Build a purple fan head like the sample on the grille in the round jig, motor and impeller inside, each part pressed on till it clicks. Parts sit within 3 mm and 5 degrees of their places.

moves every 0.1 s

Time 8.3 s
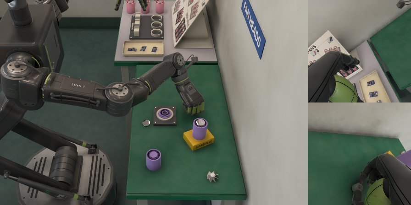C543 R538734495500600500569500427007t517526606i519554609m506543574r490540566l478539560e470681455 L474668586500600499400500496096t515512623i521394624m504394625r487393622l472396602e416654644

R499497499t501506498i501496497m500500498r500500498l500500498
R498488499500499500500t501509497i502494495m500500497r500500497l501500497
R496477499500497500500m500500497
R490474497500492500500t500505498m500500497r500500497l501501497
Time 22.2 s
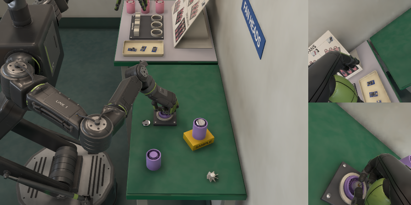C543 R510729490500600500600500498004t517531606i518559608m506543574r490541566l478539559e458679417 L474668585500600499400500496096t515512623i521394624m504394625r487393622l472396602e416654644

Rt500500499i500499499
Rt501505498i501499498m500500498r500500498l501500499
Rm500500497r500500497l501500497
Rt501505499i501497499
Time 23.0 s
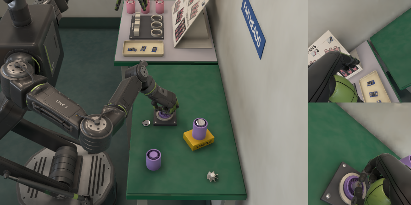C543 R510729489500600500600500498003t518533606i518559608m506543569r490541561l479540555e458679417 L474668585501600499400500496096t515512623i521394624m504394625r487393622l472396602e416654644

R499508499i501496498l500500501
R499511499m500500501r500500501
R500514499
R500517499i501494499
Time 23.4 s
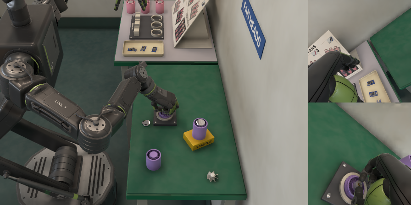C543 R510730489501600500600499498003t517533605i519560606m506543569r490541562l478540556e457680417 L473668585501600499400501496096t515512623i521394624m504394625r487393622l472396602e416654644

R500517499
R500516499t501505499i501492498
hold
Rt501507497i501492497m500500499r500500499l500500499
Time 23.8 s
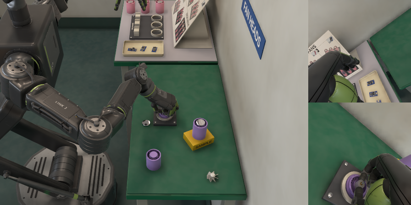C543 R510732489501600500600499498003t517533605i518559607m506543569r490541562l478540556e457681417 L473668585501600499400501496096t515512623i521394624m504394625r487393622l472396602e416654644

hold
hold
Rt502509496i502490496
R500508499
R500502499
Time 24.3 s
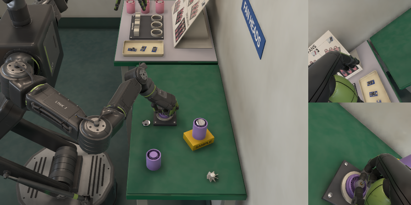C543 R510732489501600500600499498003t517533606i519559607m506543569r490541561l478540555e457681417 L473668585501600499400501496096t515512623i521394624m504394625r487393622l472396602e416654644

R500497499t502511495i502489495m500501499r500501499l501500499
R500492500
R499489500t501512494i502488493m500501498r500501498
R499491500
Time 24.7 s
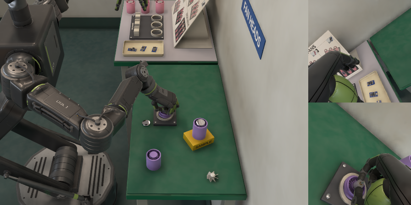C543 R510729489500600500600500498003t518533606i521559608m506544567r490542560l479540554e458679417 L474668585500600499400500496096t515512623i521394624m504394625r487393622l472396602e416654644

Rt501513493i501486492l500501499
hold
Rt502514492i500485491m500500499
R499500499
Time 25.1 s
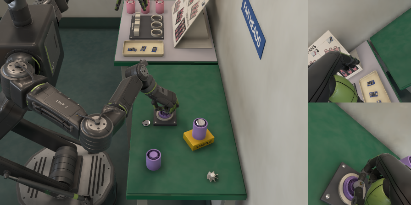C543 R510729489500600500600500498003t517533606i520559608m506545566r490542559l479541553e458679417 L474668585500600499400500496096t515512623i521394624m504394625r487393622l472396602e416654644

R499502498t502515491i502484490m500500499r499500499l500500499
R499504498
R499505498t502517490i501483489m500500499
R499504499
